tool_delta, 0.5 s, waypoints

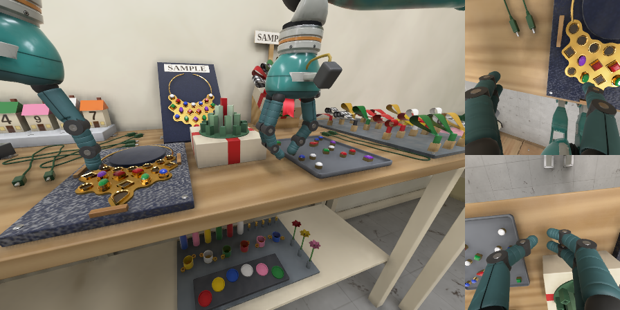R 96 103 285, -1 100 0, -97 -1 -26, 14, tips 0 -16 146, 12 15 147, -12 14 147. L -263 76 189, -25 97 -7, 92 26 29, 126, tips 0 75 145, 12 -74 147, -12 -74 147. Base. Head -16 23. Camera 1010, 0 38 92, 100 0 0

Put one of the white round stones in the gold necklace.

R502416514501500502499t500500500i500499500m500501500 L501500501t500500500 B500500500
